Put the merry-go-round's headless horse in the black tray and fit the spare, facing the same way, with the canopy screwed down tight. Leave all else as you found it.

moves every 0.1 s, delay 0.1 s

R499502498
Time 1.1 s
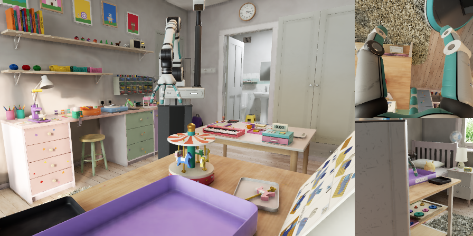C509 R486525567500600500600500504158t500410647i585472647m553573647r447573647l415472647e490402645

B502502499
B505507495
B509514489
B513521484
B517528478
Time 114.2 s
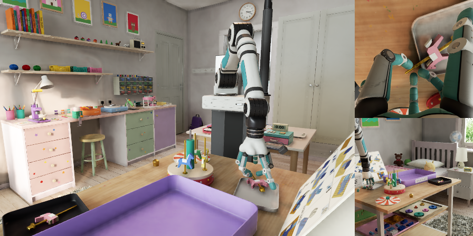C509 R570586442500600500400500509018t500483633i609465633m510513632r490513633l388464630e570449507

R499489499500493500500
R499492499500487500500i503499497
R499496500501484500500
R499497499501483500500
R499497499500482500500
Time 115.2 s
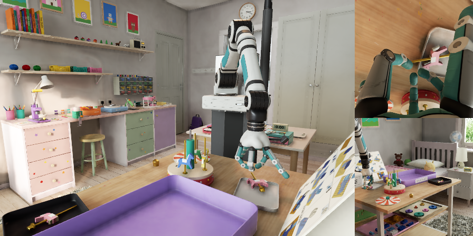C509 R570579442500600500410500457018t500483632i611464631m510513632r490513633l388463629e570445509

R499500499500483500500
R499500500500483500500
R499500500500483500500
R499500499500483500500
R499500499500482500500
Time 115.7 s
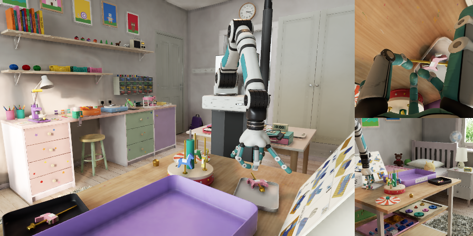C509 R570578442500600500428500430018t500483632i611464631m510513632r490513633l388463629e570444510

R499500500500482500500
R499500500500483500500
R499500500500483500500
R499500501500482500500
R500501501500482500500
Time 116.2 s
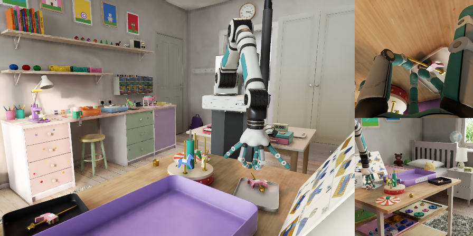C509 R570578443500600500455500411018t500483632i611464631m510513632r490513633l388463629e570443510

R500501501500483500500
R499502501501483500500
R499501501501484500500
R499501501500486499500
R499501500500491499500
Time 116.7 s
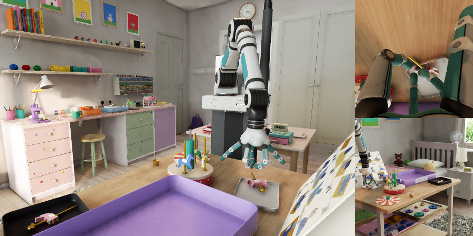C509 R571578444500600500485500401018t500483632i611464631m510513632r490513633l388463629e570443510

R499502500500496500500
R499502499
hold
hold
Rt500497503i501500499m502503503r498503503l501500501
Rt500482512i495502504m511515512r489515512l507502506
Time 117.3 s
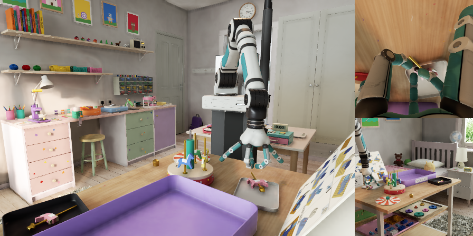C509 R571578444500600500491500400018t500483633i611464631m510514632r490514633l388463629e570443510

Rt500456518i485505511m526536518r474536518l517506513
Rt500441511i479507512m536550511r464550511l523508514
Rt500448500i483506508m529540502r471540502l520507511
Rt500470496i490503504m519526496r481526496l512504506
Ri497501501
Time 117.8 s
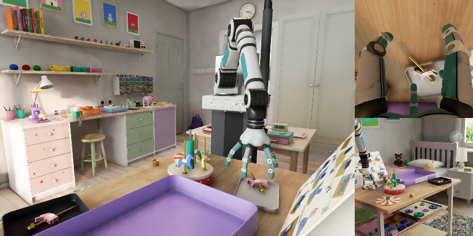C509 R571578444500600500491500400145t500417648i587472646m547564649r453564649l411471645e570443510

Rm504506498r496506498
hold
Rt500484491i496501500m509512492r492512492l505502501
Rt500474483i480506506m510514491r491513491l520506506
Rt500475482i480506505m510514490r490514490l520506505
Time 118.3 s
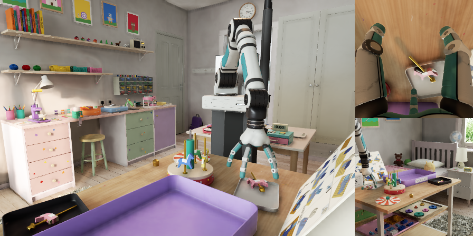C509 R571578444500600500491500400158t500401642i583473647m557578643r443578644l418473647e570443510

Ri480507504m509513489r490513489l520506504
Ri480507502m507510490r492511490l520507502
Ri481506500l519506500
Ri485505500l515505500
Ri489504499l511504499
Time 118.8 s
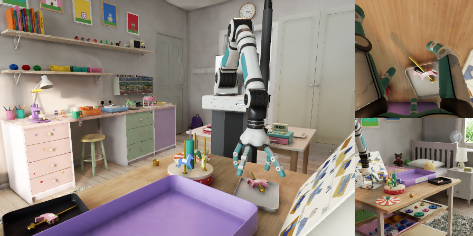C509 R571578444500600500491500400158t500381627i551483652m568593631r431594630l449483652e570443510

Ri492503498l508503498
Ri494502498l506502498
Ri495501497l505501497
Ri495501497l505501497
Ri495502497l505502497
R498503499500499497500
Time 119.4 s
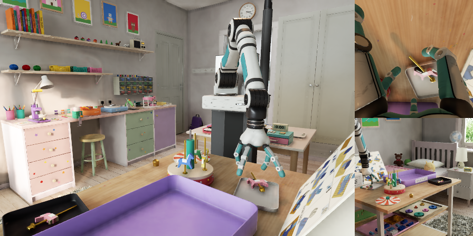C509 R571578444500600500491500400158t500381627i538487649m567593631r431595629l462487649e570443510

R497506500500498491500
R496509500499497488500
R496512499499497489500
R497514499500498492500
R499513499
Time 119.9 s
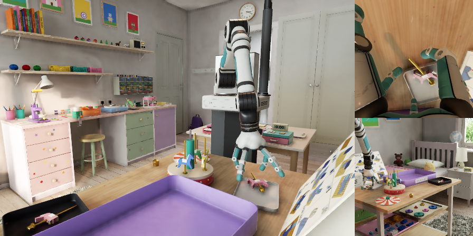C509 R570581444514599499495500400158t500381627i535489647m567593631r431595629l465489647e565445509

R499509499
hold
hold
hold
Ri492502501l508502501
hold
